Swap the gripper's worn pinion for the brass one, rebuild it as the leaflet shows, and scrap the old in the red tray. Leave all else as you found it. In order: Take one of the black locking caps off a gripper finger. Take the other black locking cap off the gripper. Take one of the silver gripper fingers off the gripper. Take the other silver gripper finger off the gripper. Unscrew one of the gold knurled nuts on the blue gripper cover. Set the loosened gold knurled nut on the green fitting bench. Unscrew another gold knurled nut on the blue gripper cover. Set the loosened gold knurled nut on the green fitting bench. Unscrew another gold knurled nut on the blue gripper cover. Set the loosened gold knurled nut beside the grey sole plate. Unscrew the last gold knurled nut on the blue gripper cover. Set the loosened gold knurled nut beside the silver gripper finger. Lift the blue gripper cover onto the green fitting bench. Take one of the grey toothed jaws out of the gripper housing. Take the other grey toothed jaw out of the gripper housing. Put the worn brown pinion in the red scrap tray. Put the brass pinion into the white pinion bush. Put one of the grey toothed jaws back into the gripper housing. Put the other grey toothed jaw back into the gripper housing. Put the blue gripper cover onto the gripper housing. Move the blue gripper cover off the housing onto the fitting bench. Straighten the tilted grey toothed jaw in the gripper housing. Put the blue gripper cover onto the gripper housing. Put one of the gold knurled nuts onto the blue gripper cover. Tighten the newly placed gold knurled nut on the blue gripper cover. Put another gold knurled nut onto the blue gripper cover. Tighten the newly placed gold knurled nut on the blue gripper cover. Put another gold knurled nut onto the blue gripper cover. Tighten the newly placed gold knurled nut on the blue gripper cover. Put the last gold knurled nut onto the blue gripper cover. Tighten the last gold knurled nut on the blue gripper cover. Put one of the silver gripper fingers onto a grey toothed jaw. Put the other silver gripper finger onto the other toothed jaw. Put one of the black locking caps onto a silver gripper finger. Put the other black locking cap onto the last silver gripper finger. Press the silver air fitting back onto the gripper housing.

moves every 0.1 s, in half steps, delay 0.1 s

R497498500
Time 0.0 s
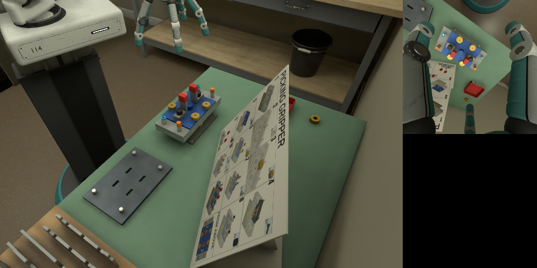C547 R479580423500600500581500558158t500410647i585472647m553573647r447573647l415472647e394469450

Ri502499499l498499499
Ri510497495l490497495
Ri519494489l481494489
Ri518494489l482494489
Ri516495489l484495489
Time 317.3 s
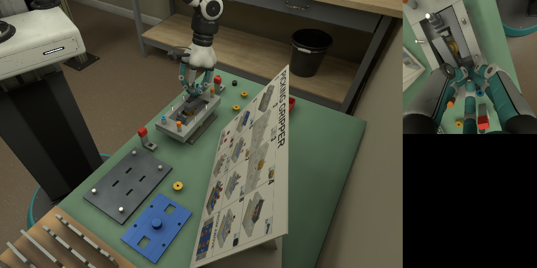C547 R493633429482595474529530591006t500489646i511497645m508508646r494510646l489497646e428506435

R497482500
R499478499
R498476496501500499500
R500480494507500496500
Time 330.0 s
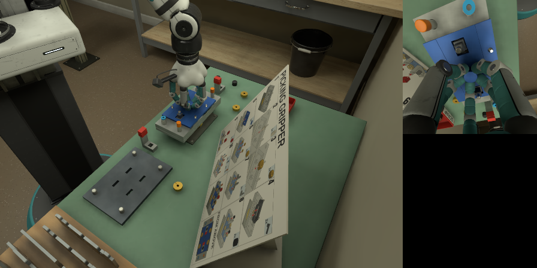C547 R490632414499600499526501596017t500483647i517494647m511514646r491513647l485495646e420496420

hold
R497502500
R497506500t501512493i482506489m491484490r511486489l515503491
Rt500504498i493502497m497494497r504495497l505501497
Rt500499500i501500500m500501500r500501500l499500500
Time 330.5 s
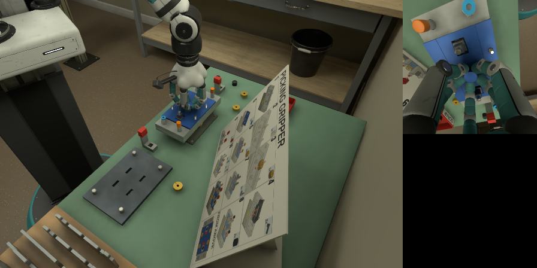C547 R490634414499600499526501596018t500483647i517494647m511514646r491513647l485495646e421496420

hold
Rm500501500r500501500
Rt500499500i500500499m501500500l500500499
Rt500497499i502499499m502502499r498502499l497499499
Rt500493499i506498499m504505499r495506499l493497500
Rr495506499
Rt500497500i503499500m502503500r497504500l496498501
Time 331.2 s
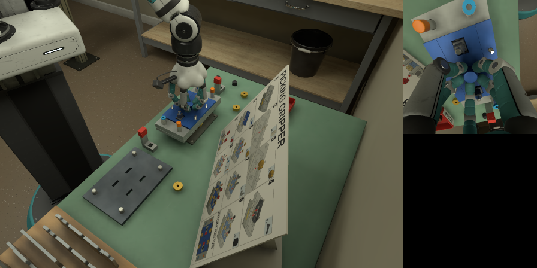C547 R490634414499600499526501596026t500479646i521493646m513517646r488516647l481494646e421496420

hold
hold
R499490501t500498500i501500500m500501500r499501500l498499500
R499482501
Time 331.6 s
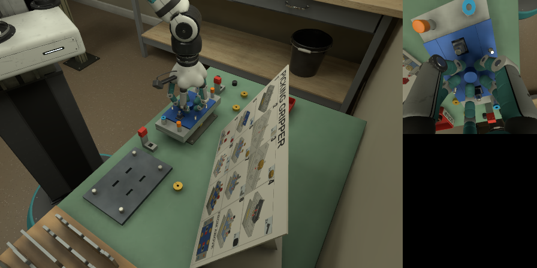C547 R490634414499600499526501596034t500475646i524492646m515520646r485520646l477492647e421496420

R496478502
R494482500l499500500
R497488500
hold
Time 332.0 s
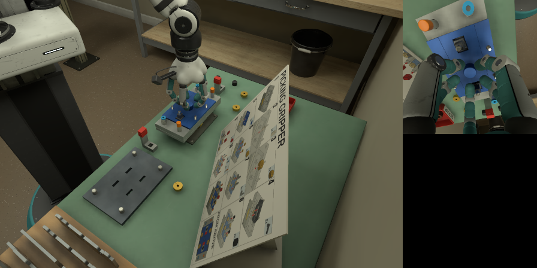C547 R489630414499600499526501596036t500473646i525492646m515521646r485521646l475492646e419494420

hold
hold
R499486510500496500500m501501500
R502472524500490500500t500504499i494502498m497496498r504495498l506502498
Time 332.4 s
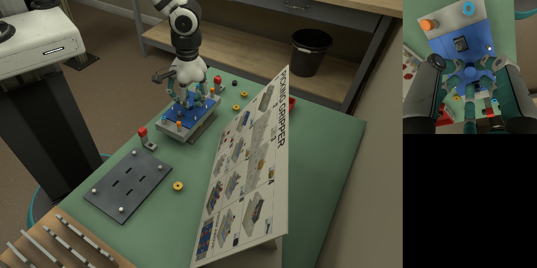C547 R490629414499600499526501597036t500473646i525492646m515521646r485521646l475492646e419494420

R507464554500480500500t500501500i499500500m500500501r501499500l501500500
R514464582501468499500t500502499i497501499m498498499r502497499l503501499
R517480601501460499500t500507497i490503495m494492496r506491495l510504495
R518502610500458500500t500499500i500500501m500499500r500500501l500501500
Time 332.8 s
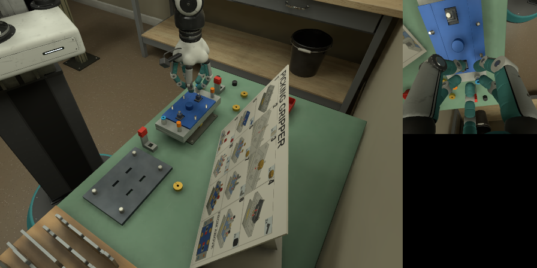C547 R492622428500600499507501600032t500476646i522493646m514520646r486519646l478493646e416492425

R517524607501458499500t500504498i494502497m496494497r504495497l506502497
R517538599501460499500t500496502i506498503m503504503r496505503l494498503
R512542583501468499500t500498502r497504502
R509540566503474500500
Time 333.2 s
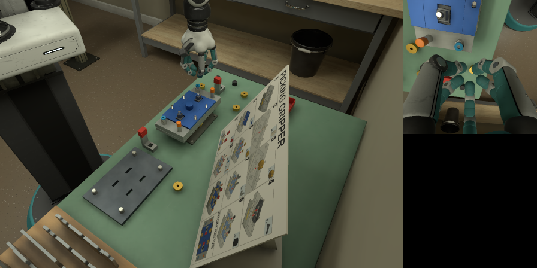C547 R497629451499600499476501597026t500477645i519494645m512516645r488516645l481494644e421497436

R506528544503482500500
R502518527501490499500
R500508511
R499500504501498499500
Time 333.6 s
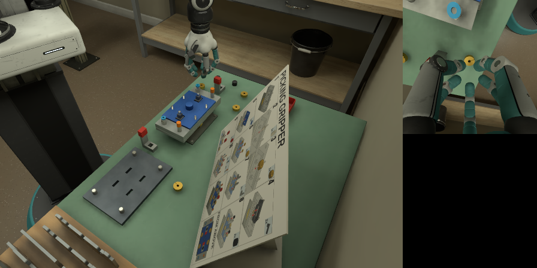C547 R498635460499600500465500594032t500475647i523493646m514519646r486519646l477493646e424503442

hold
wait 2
R499498499
R500498497
hold
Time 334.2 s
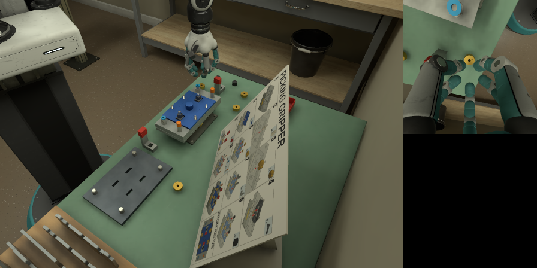C547 R498635460500600500464500593032t500475647i523492646m514519646r486519647l477493646e425503442

hold
hold
R497512500
R497526500
R499542499
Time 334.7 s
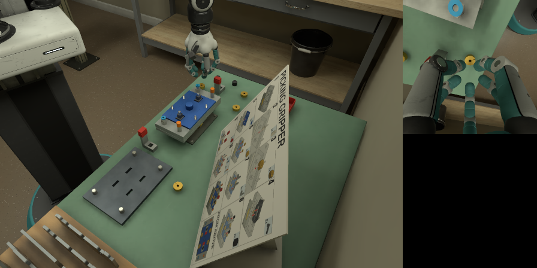C547 R498636460500600500464500593032t500475647i523492646m514519646r486519647l477493646e425504442

R497552497
R496546499
R497534500
R497522500
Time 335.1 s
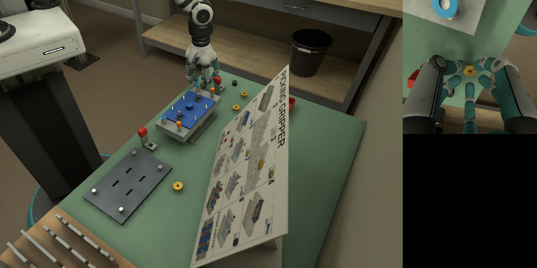C547 R498645460500600500464500593032t500475647i523492646m514519646r486519647l477493646e429510443

R497514500t500502500i499500500m499499500r501499500l501500500
R497506500t500505500i496501500m497496500r503496500l504501500
Rt500505500
Rt500505500i496502500m497496500r503496500l504501500
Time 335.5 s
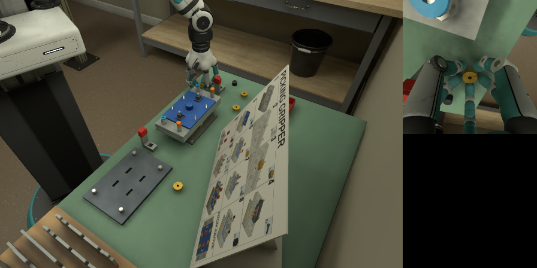C547 R498650460500600500464500593029t500477647i522493646m513518647r486518647l478493646e431513443

Rt500505500i496502500m497496500r503496500l504501500
Rt500505500i496502500m497496500r503496500l504501500
Rt500500499i495501500m500500499r500500499l504501500
Rt500505497i495501497m496495496r504494496l505502497
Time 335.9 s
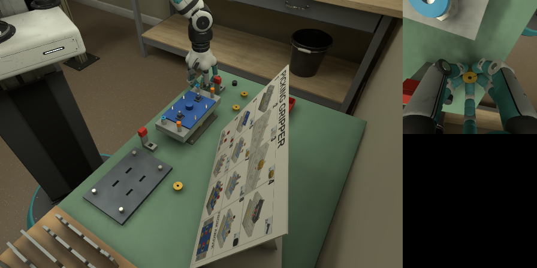C547 R498650460500600500464500593021t500482648i518494647m511515648r489515648l482494647e431512443

Rt500511494i487504492m491488491r509487491l513504492
Rt500517491i480506487m487481487r514481487l520507487
Rt500517490i479507486m486481486r514480485l521507486
Rt500516491m487481487r513481486l520507487
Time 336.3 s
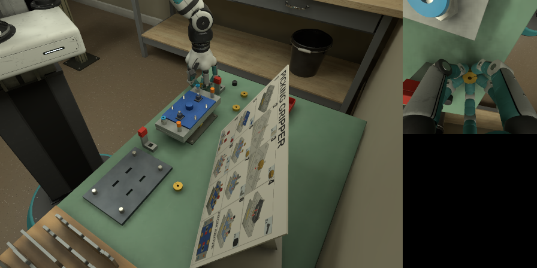C547 R498650460500600500464500593018t500483646i517495646m510514646r490514646l483494646e431513443

hold
Ri480506487
hold
R499496499
R499484499
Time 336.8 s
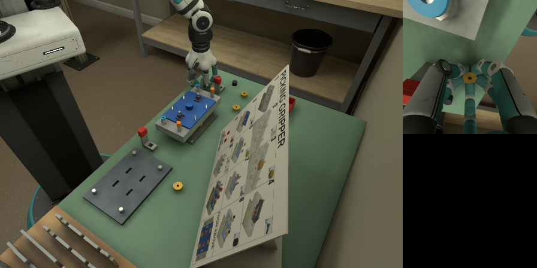C547 R498650460500600500464500593018t500483646i517495646m510514646r490514646l484494646e431513443

R497468497
R490444482500494500500
R482424464500486500500
R477408448500482500500l519508487
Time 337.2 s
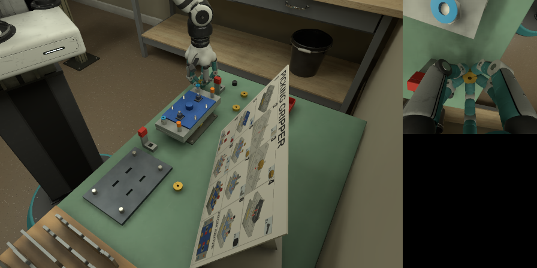C547 R498644458500600500462500593018t500483646i517495646m510514646r490514646l484494646e428508442

R473406439499480501500
R465432423499474501500
R460466411500468500500
R462494412500468500500
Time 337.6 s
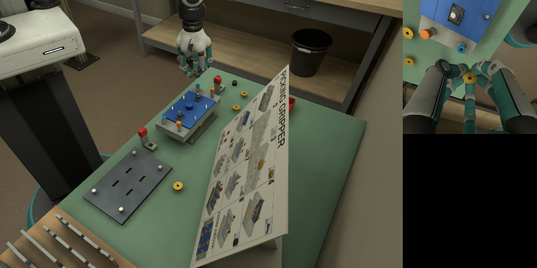C547 R492626444500600500448500585018t500483646i517495646m510514646r490514646l484494646e417493434

R467512425499474501500
R476514447499482501500
R485508467500488500500
R491502486
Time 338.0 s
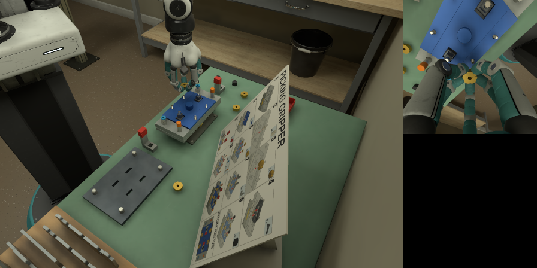C547 R485627428500600500432499573018t500483646i517495646m510514646r490514646l484494646e415490426

hold
R497498500
hold
hold
R497508500
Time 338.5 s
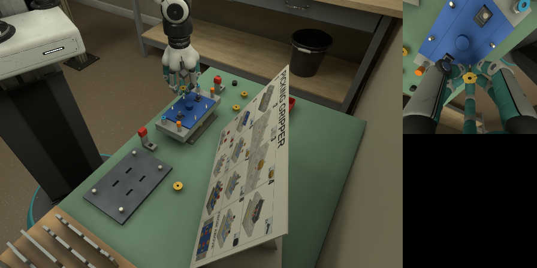C547 R484627426500600500430500571018t500483646i517495646m510514646r490514646l484494646e414490425

R497518500500498500500r512480487l519509488
R497518500
R497512500
R497510500
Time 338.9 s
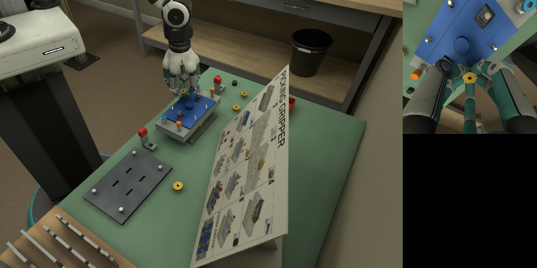C547 R484631426500600500429499571018t500483646i517495646m510514646r490514647l483495646e416492425

R497508500
R497506500
R497506500
hold
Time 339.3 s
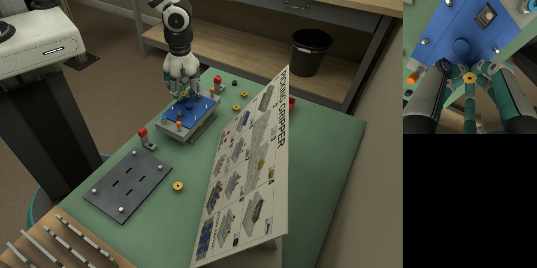C547 R484633426500600501429499571018t500483646i516495646m510514646r490514647l483495646e418493425

Rm488480486r512480485
hold
hold
R497500500500530500500
R497500500500562500500
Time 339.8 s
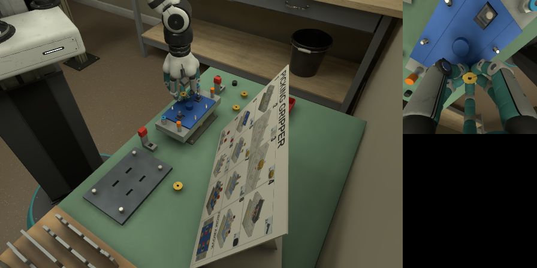C547 R484633426500600501429499571018t500483646i517495646m510514646r490514646l483495646e418493425

R497500500500584500500
R497500500499596501500
R497500500499602501500
R497500500500602500500
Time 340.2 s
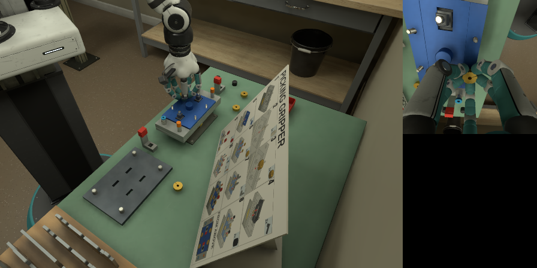C547 R484633426499600500491500600018t500483646i517495646m511513646r490514646l483495646e418493425

R497500500500602500500m487482486r511480486l519507487
R499500499500602500500
R497500500500602500500
R497498500500602500500
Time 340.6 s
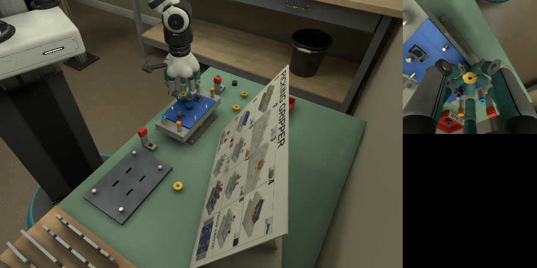C547 R484634426500600500564500577018t500483646i517495646m511513646r491514646l484495645e418493425

R497498500500600500500
R497498500500600500500
R497498500500602500500
R497498500500602500500
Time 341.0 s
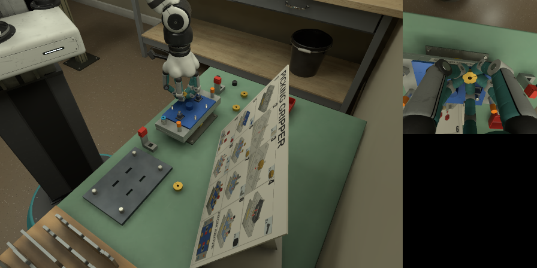C547 R484634426500600500600500510018t500483646i517495646m511513646r491514646l484495645e418493426

R497498500500600500500
R497498500500600500500m486482487r510479487l519507488
R497498500500602500500
R497498500500602500500
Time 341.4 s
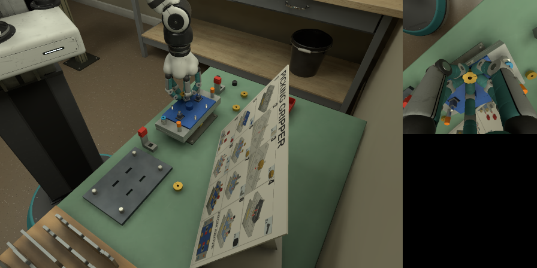C547 R484634426500600500578500437018t500483646i517495646m510514646r490514646l484495645e418493426

R497498500500602500500
R497498500500602500500
R497498500500600500500
R497498500500600500500
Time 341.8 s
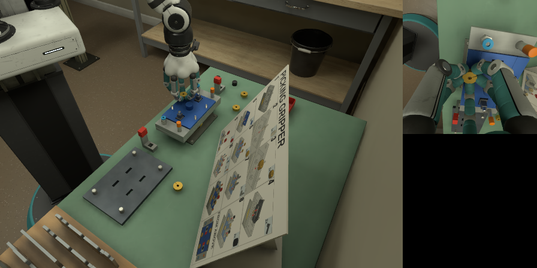C547 R484634426500600500511500401018t500483646i517495646m510514646r490514647l483494646e418493426

R497498500500602500500
R497498500500602500500
R497498500500598500500t500512493i485505491m490486490r509484490l515506491
R497498500500588500500t500504498i495502497m497495497r503494497l505502497
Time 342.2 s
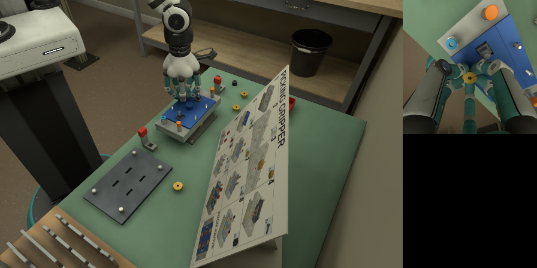C547 R484634426500600500438500422018t500483646i517495646m510514646r490514647l483494646e418493426

R497498500499572499500t500499500i501500500m500501500r500501500l499500500
R497496500499540499500
R497496500500508500500m500501500r499500500
R497494500500472500500t500500499i500500499m500501499r499500499l500500499
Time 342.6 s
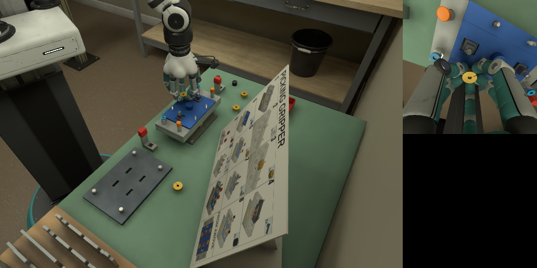C547 R484633426500600500411500454022t500481647i519494646m511515647r489516647l481494646e418493426

R497492500500442500500t500498499i502499499m501502499r498502499l498499499
R497492500501418499500t500496499i504498499m503503499r498503499l496499499
R497494500501404499500t500496500m502502500r498503500
R497496500500400500500i502499501m502502501l498500501
